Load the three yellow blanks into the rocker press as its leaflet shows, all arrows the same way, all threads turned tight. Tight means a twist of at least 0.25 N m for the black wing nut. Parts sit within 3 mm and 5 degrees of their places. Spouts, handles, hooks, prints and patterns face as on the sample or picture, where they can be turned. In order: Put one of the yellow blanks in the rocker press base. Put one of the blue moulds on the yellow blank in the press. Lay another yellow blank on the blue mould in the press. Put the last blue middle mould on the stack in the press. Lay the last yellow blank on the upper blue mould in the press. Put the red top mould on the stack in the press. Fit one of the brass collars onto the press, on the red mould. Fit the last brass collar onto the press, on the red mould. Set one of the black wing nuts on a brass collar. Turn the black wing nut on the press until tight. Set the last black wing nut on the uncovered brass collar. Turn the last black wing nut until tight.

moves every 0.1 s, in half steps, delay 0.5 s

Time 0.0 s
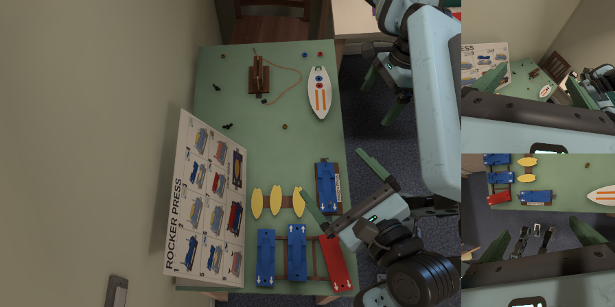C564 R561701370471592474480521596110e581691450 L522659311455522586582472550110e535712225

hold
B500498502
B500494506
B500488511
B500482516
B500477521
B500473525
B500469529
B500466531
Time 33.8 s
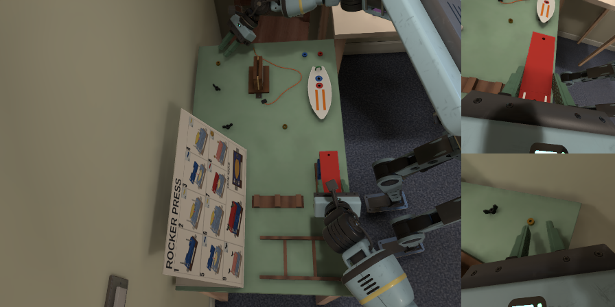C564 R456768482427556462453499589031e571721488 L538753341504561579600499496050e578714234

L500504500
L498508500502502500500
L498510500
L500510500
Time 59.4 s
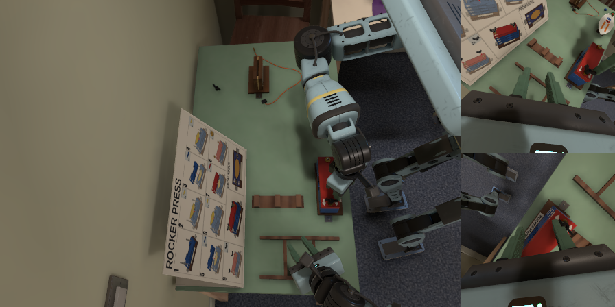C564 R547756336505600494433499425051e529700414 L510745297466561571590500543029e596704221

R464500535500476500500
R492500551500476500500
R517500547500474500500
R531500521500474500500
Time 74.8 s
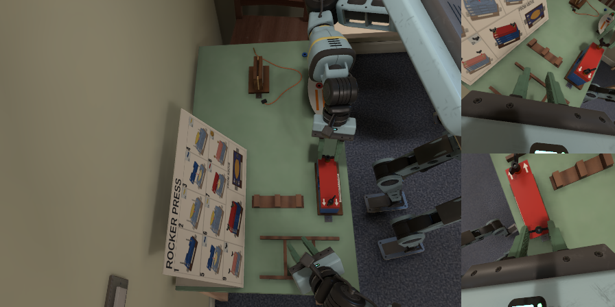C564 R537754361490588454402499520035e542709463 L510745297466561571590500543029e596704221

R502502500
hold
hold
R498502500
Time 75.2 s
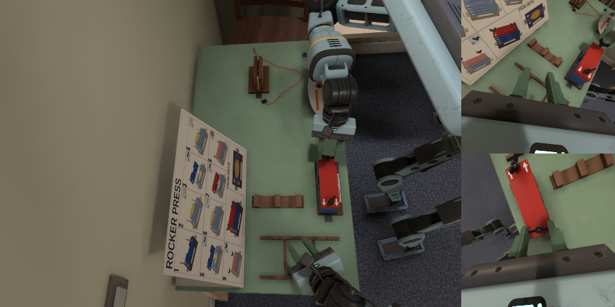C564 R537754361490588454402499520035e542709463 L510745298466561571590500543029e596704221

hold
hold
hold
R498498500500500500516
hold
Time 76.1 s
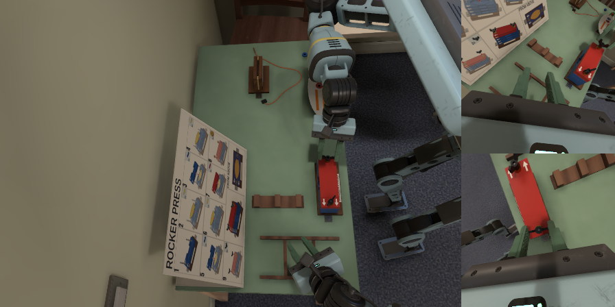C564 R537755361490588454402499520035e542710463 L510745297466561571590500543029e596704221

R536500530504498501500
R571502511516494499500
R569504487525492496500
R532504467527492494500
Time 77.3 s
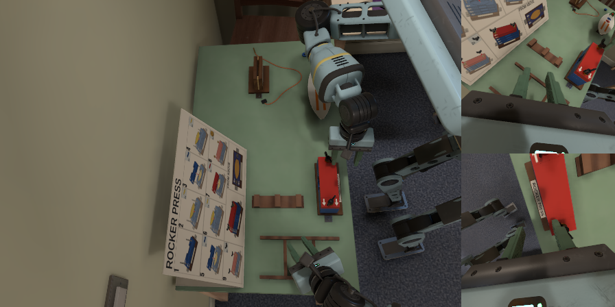C564 R548755356497598480401499511051e533706444 L510745297466561571590500543029e596704221

R519500546502492500500
R547502524500492500500
R552502494500492500500
R533500469500492500500
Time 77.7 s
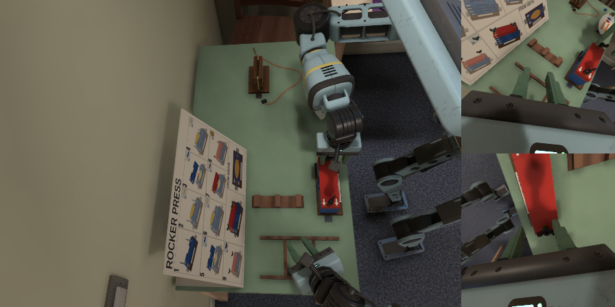C564 R541756360499600498400499504051e530701437 L510745297466561571590500543029e596704221

R511500455500492500500
R504500450500492498500
R484500459498492500500
R453500478500492500500
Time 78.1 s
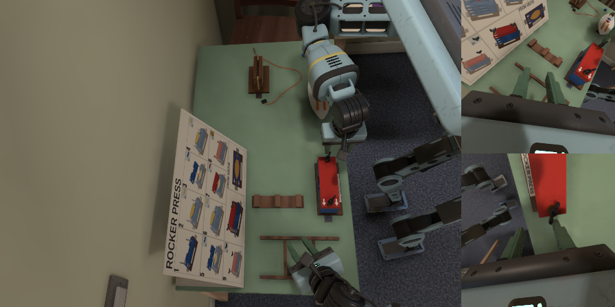C564 R547756367499600500400499498051e532700443 L510745298466561571590500543029e596704221

R447500504500492500500
R467500531498492500500
R484500548500492500500
R491500555500492500500
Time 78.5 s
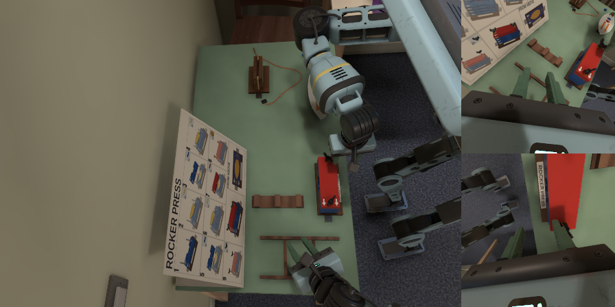C564 R549756358499600500400499492051e530701433 L510745297466561571590500543029e596704221

R508500548500492502500
R542500531500492500500e506494525
R554500505500492500500
R536500475500490500500
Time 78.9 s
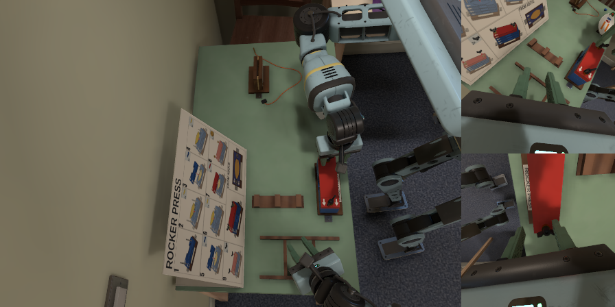C564 R541756361500600499401500486051e530701436 L510745297466561571590500543029e596704221

R519502456500490500500
R512502451500492498500
R493500458500492500500
R458500469500492500500
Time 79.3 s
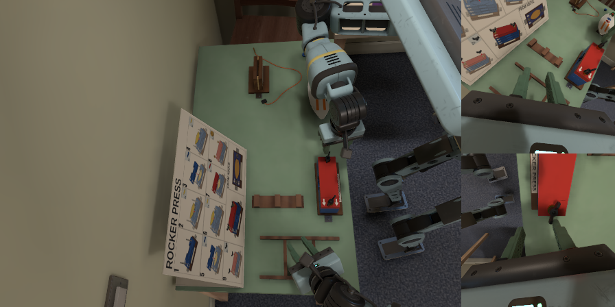C564 R546756369499600499402499480051e532700445 L510745298466561571590500543029e596704221

R446500493500492500500
R462500524500492500500
R477500545500492500500
R482500552500492500500
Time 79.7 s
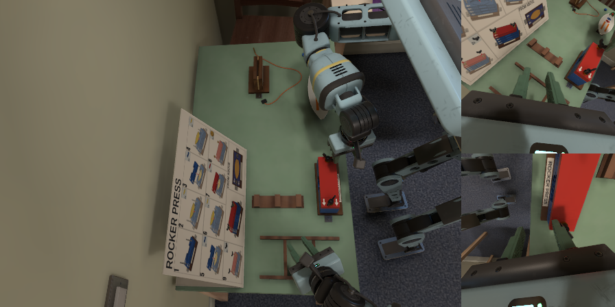C564 R550756360499600499404499474051e530701436 L510745297466561571590500543029e596704221

R500500549500492502500
R536500538500492502500
R550500514500492500500e503498507
R539500484502492498500e492498474
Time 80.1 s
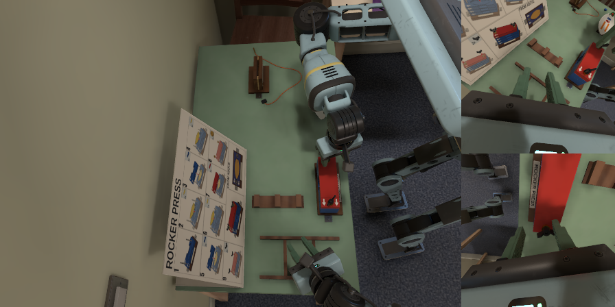C564 R541756361500600499405499468051e530700436 L510745297466561571590500543029e596704221

R526500462502492498500e486500451
R522502453500492500500e487502445
R501500456498490500500
R466500462500490500500
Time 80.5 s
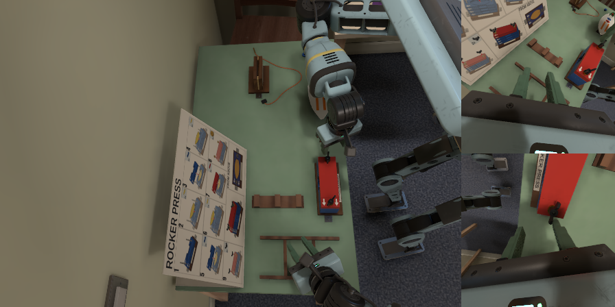C564 R544756370499600499408498462051e533700447 L510745297466561571590500543029e596704221

R453500480500494500500
R465500503
R478500511
R478500497
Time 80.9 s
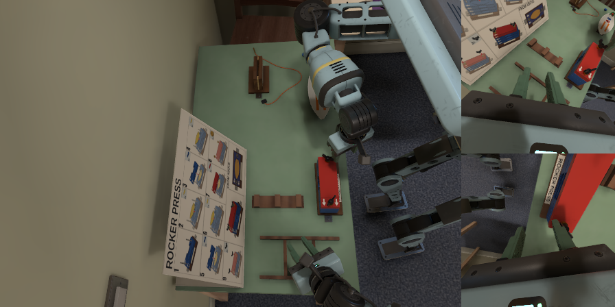C564 R550757363499600500410499456051e530700438 L510745297466561571590500543029e596704221

R477500494
R482500509
R487500518
hold
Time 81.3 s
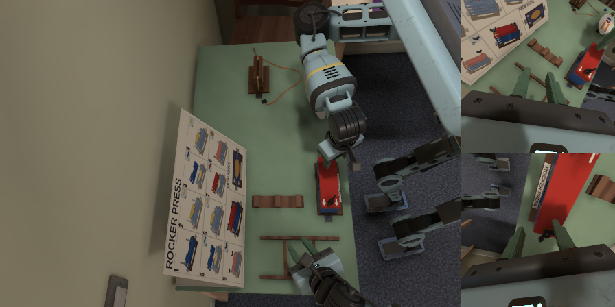C564 R542756360499600500412499453051e530700436 L510745297466561571590500543029e596704221

hold
hold
hold
hold
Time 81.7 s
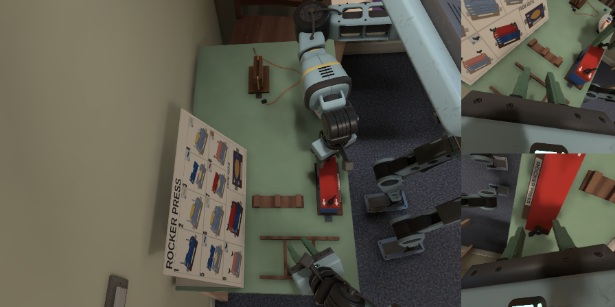C564 R538756361499600500412499453051e530700437 L510745297466561571590500543029e596704221

R502502500500502500460
R500502500500502500460
R500502500500500500460
hold
R500500500500508500500
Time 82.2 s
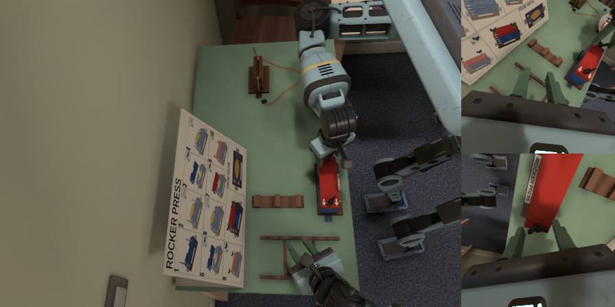C564 R537756362499600499412499453051e530699438 L510745297466561571590500543029e596704221

R500500500500546500500
R500500500500584500500
R500500500500602498500e500504500
R500500500500608498500
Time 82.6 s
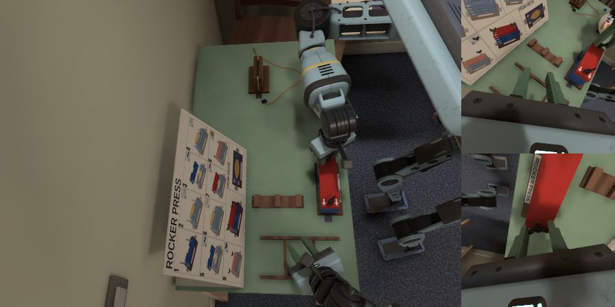C564 R538757362499600499411499453035e530700438 L510745297466561571590500543029e596704221

R500500500500610498500
R500500500500610498500
R500500500498610498500
R502500500498606498500e502506500
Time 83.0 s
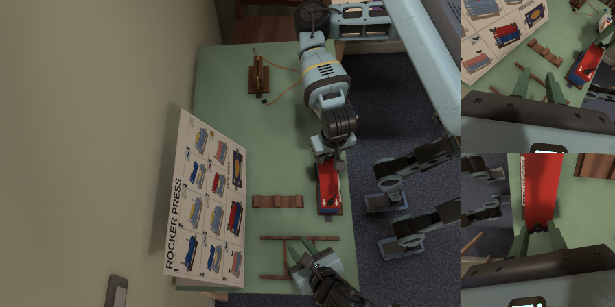C564 R538757362499600500401499484035e531701438 L510745297466561571590500543029e596704221

R500500500500496500500
hold
hold
hold
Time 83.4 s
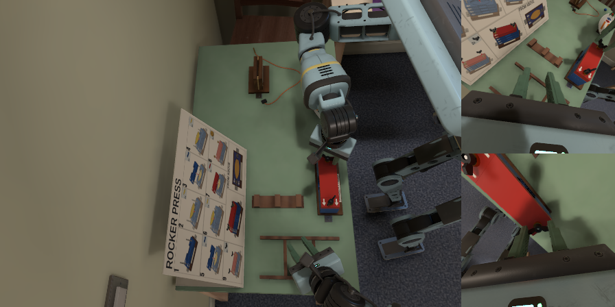C564 R537757362499600500419499559035e531703438 L510745297466561571590500543029e596704221

hold
R500500500500496500514
hold
hold
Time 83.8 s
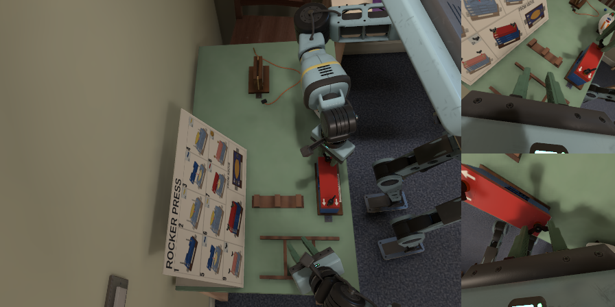C564 R537757362499600500433499574035e531703438 L510745297466561571590500543029e596704221

hold
hold
R499476504
R499444508
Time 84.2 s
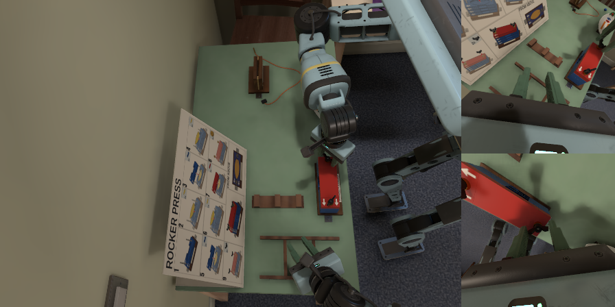C564 R537757362499600500432499573046e531703438 L510745297466561571590500543029e596704221

R500426522
R502426539
R501436557
R503446571
R502462575
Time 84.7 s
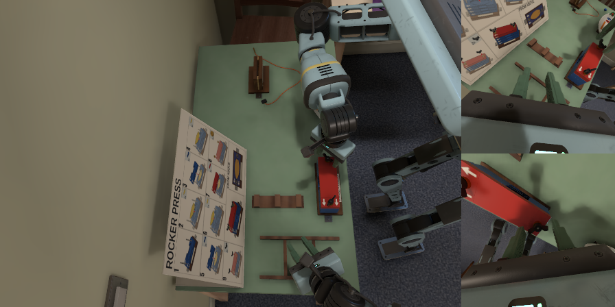C564 R537755362499600500432499573049e531702439 L510745297466561571590500543029e596704221

R503474569
R503486547
R501494518
hold
